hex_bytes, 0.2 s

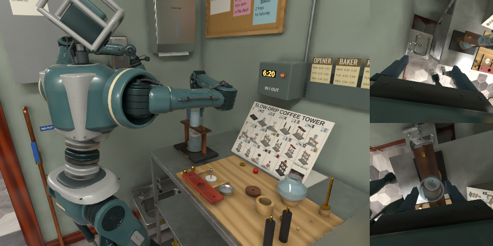R 44 350 1108, -9 98 18, 87 -1 49, 67. L -237 219 1282, 29 95 8, 50 -8 -86, 110. Base. Camera 566, -1 33 94, 100 2 0

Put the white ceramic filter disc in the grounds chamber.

81D7FC6F0800800800640800800800800800800000800800800
